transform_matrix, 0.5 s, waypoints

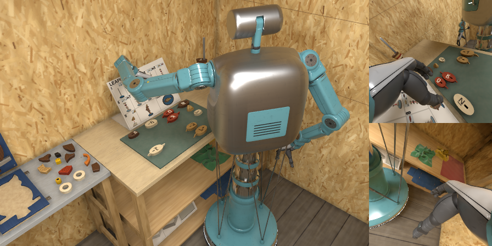R 99 -281 638, -28 3 -96, 91 34 -25, 96, tips 15 -12 123, 21 106 124, 4 106 125. L 417 449 1049, -22 -8 -97, -34 94 0, 60, tips 15 -9 124, 21 -84 126, 4 -84 125. Base. Camera -1082 485 1950, 79 -12 -61, -19 -98 -5
right matrix: -0.322 0.905 -0.277 0.099 0.938 0.344 0.033 -0.281 0.125 -0.250 -0.960 0.638; gripper: 0.096; thumb: 0.015 -0.012 0.123; index: 0.021 0.106 0.124; middle: 0.004 0.106 0.125
left matrix: -0.915 -0.336 -0.222 0.417 -0.327 0.942 -0.078 0.449 0.236 0.001 -0.972 1.049; gripper: 0.060; thumb: 0.015 -0.009 0.124; index: 0.021 -0.084 0.126; middle: 0.004 -0.084 0.125
base: 0.000 0.000 0.000

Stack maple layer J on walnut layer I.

right matrix: -0.322 0.905 -0.277 0.100 0.938 0.344 0.035 -0.281 0.127 -0.249 -0.960 0.638
left matrix: -0.915 -0.335 -0.225 0.418 -0.326 0.942 -0.076 0.448 0.237 0.004 -0.971 1.049
base: -0.019 0.017 0.079
